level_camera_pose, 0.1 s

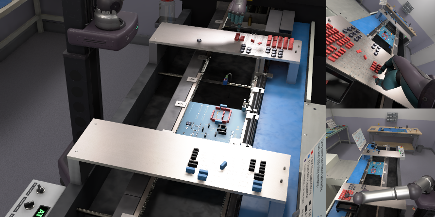R 364 911 1994, -1 100 -3, -28 -3 -96, 5, tips 15 33 125, 16 61 125, 7 43 74, -10 40 66, -21 39 59. Base. Camera 1196, 1 57 82, 100 -1 0
R591728749499600497472497404005t500500500i500500500m500500500r500500500l500500500 B500500500

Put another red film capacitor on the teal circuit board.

R591728749499600497472497404000t500502500i500498500
